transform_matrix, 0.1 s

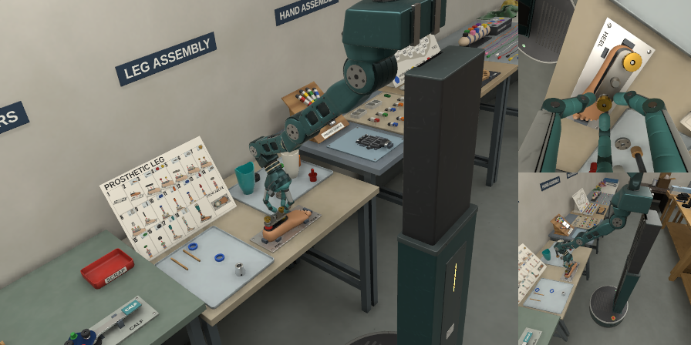R 495 -25 106, 1 1 -100, 100 -4 0, 32, tips 0 -24 153, 21 12 152, -21 12 152. Base. Camera -581 993 1119, 65 -57 -50, -71 -69 -14
matrix: 0.043 0.999 0.005 0.495 0.999 -0.043 0.007 -0.025 0.007 0.005 -1.000 0.106; gripper: 0.032; thumb: 0.000 -0.024 0.153; index: 0.021 0.012 0.152; middle: -0.021 0.012 0.152
base: 0.000 0.000 0.000

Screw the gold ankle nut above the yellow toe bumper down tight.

matrix: -0.446 0.895 0.000 0.494 0.895 0.446 0.008 -0.024 0.007 0.004 -1.000 0.105; index: 0.022 0.012 0.152
